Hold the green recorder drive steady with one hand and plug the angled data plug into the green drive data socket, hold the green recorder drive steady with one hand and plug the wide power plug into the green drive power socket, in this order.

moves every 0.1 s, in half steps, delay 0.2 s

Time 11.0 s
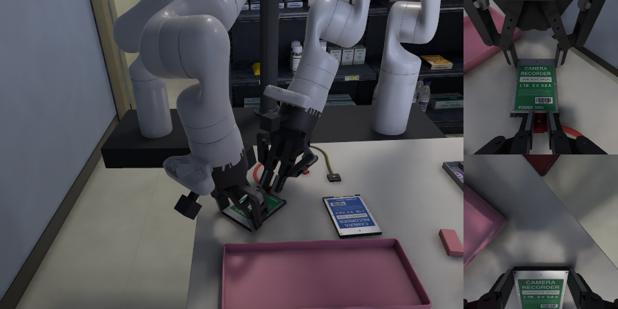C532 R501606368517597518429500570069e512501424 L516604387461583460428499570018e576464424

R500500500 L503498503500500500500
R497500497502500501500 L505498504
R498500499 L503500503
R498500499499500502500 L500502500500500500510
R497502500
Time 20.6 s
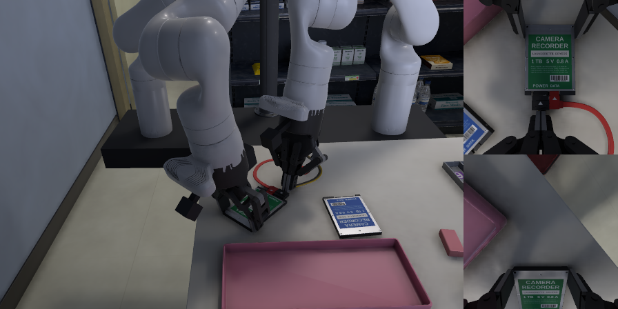C532 R501606368518597518428500570069e512502423 L525604388485598485428500570000e546468452

hold
Le505498494
Le513494487
Le517492486
L497500497e516494484
R505500504501500498500 L494502492e510496485
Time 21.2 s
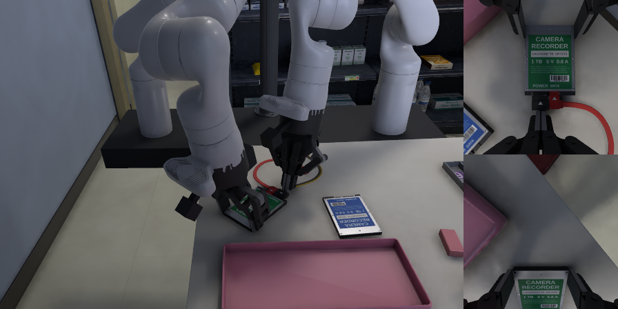C532 R501606368517597518428500569069e512502423 L525604388485598485428500569000e548467451

R509500508 L489502488499500502500e504500485
R514500512503500497500 L483504483497500503500
R518500515 L480504478495500503500
R523500519504498495500 L475506474493500505500
R528502523 L472506471
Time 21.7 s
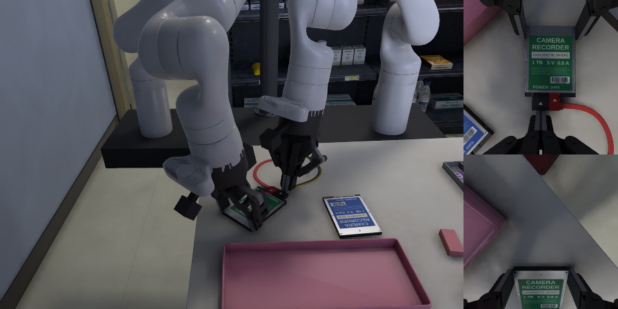C532 R501606368518597518429500570069e512501423 L524604387485598485428500569000e550466448

R529502524 L469508469492500506500
R533502525 L467508467491502508500
hold
hold
R526504516 L477506478492500506500
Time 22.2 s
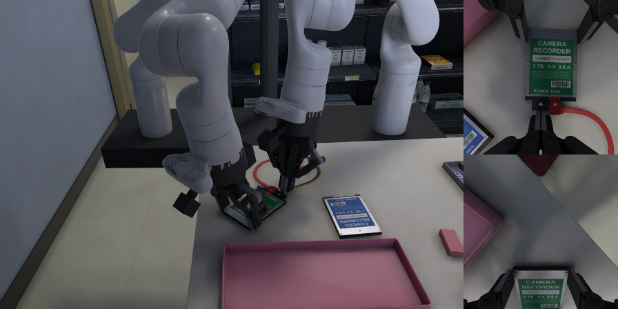C532 R501605369517597517430500571069e512501424 L523604386486598486428499569000e549467448

R519504511 L486504486493500505500
R513504506504496495500e503508497 L494504495495500503500
R507502501501496498500 L500502500499500502500
R504500498 L505502504
R501500498500500500500 L506500505501500498510
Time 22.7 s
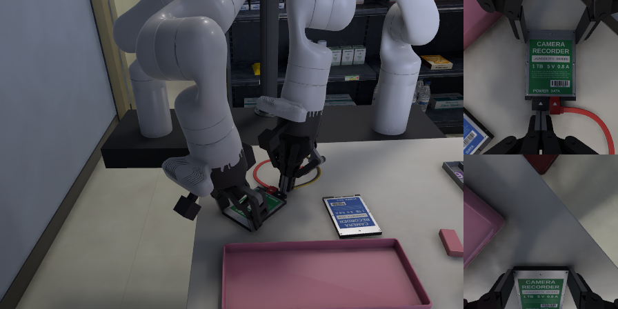C532 R501606368518597518429500570069e512502423 L523604386485598484428500569000e550467448

R498500499 L505500507501500498512
L502502504
hold
hold
hold
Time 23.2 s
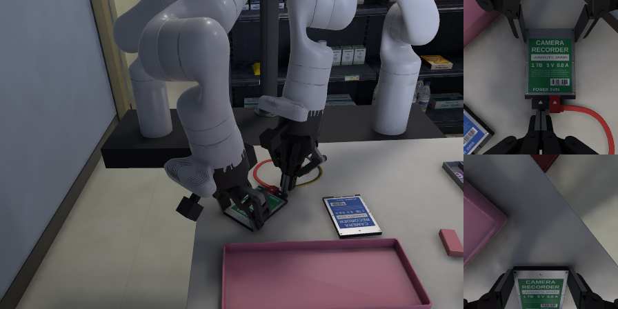C532 R502606368518597519428500569069e512502423 L524604387485598485428500569000e550466448

R500500497500500500513 L502500501500500500504
L505492504
L506482508500500500515
L509466508
L512454510500500500536
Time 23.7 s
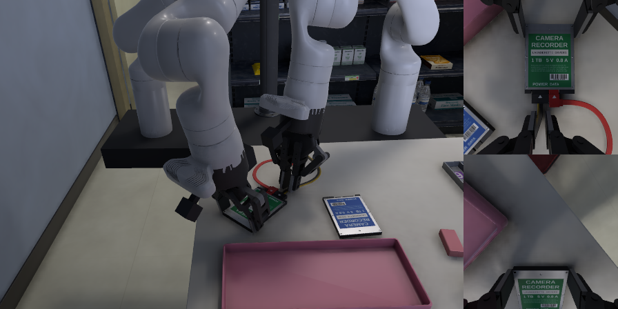C532 R501606368518597519428500569069e512502423 L525603388486598485428500569012e551466449

L513442513
R500498500 L514436514500502500536
R498490499 L515440513
R494478495500500500503 L514448512500500497522e529482537
R489462491 L508456512
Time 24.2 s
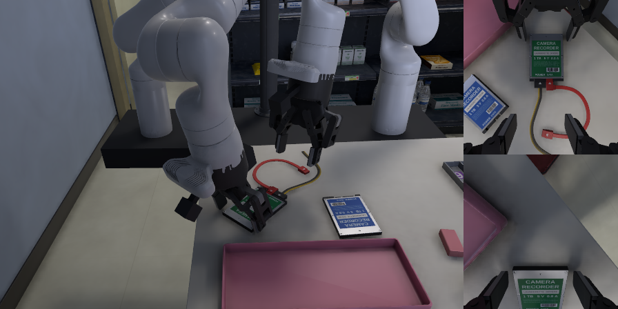C532 R501605368518597519428500569082e512502423 L529588391484598485428499570071e560459457

R485448487 L506466508
R484436482 L505482504
R480432480e475478495
R481438482500500500500e478482495
R486450486e481484495
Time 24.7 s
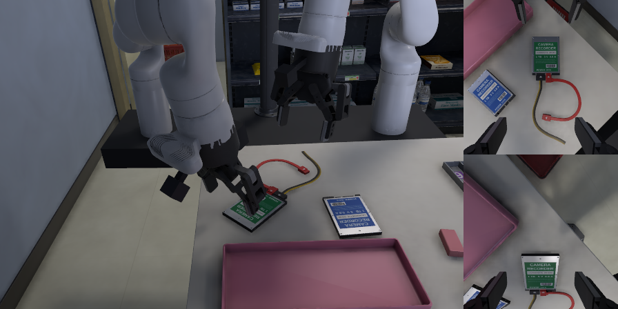C532 R498592364518597519428500570085e507496422 L531580394485598485428500570085e568454464

R491474492
R497492497
hold
hold
hold
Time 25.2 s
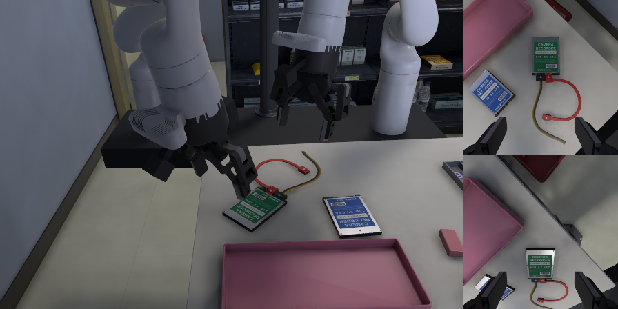C532 R495583362518597518428500569085e503493421 L531580394486598485428500570085e567455464

hold
R500500500
hold
hold
hold
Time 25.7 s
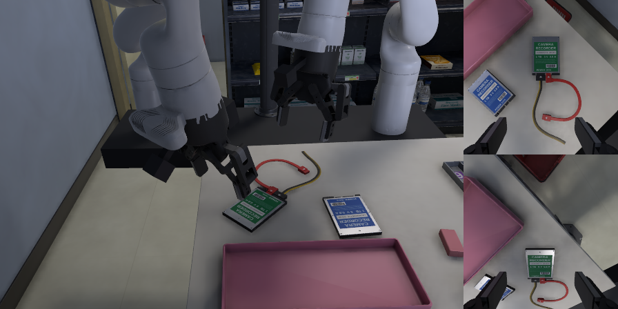C532 R495583362518597519428500569085e503493421 L531580394486598485428500570085e567455464

hold
hold
hold
hold
hold
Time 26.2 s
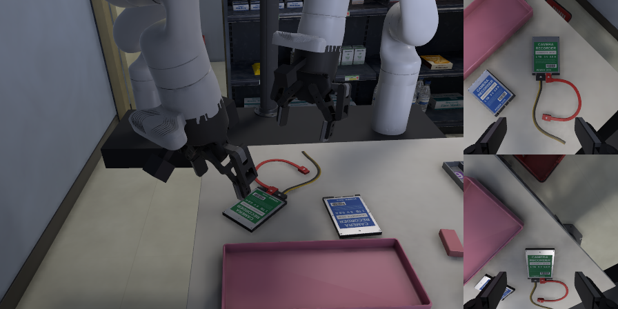C532 R495583362518597519428500569085e503493421 L531580394486598485428500570085e567455464

done
